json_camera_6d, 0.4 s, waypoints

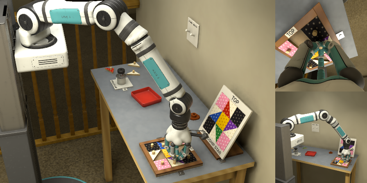R 158 256 1536, 0 85 53, -93 19 -31, 6, tips 0 -11 147, 10 -3 147, 6 9 147, -7 10 147, -12 -4 146. Base. Camera 1060, 0 -85 -53
{"arm": {"position": [0.158, 0.256, 1.536], "rotation": [0.364, 0.491, -0.792, -0.932, 0.194, -0.307], "gripper": 0.006, "thumb": [0.000, -0.011, 0.147], "index": [0.010, -0.003, 0.147], "middle": [0.006, 0.009, 0.147], "ring": [-0.007, 0.010, 0.147], "little": [-0.012, -0.004, 0.146]}, "base": [0.000, 0.000, 0.000]}

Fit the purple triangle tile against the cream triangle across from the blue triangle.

{"arm": {"position": [0.158, 0.257, 1.537], "rotation": [0.363, 0.492, -0.791, -0.932, 0.194, -0.307], "gripper": 0.009, "thumb": [0.000, -0.012, 0.147], "index": [0.011, -0.003, 0.147], "middle": [0.006, 0.010, 0.147], "ring": [-0.007, 0.011, 0.147], "little": [-0.013, -0.004, 0.146]}, "base": [0.000, 0.000, 0.000]}
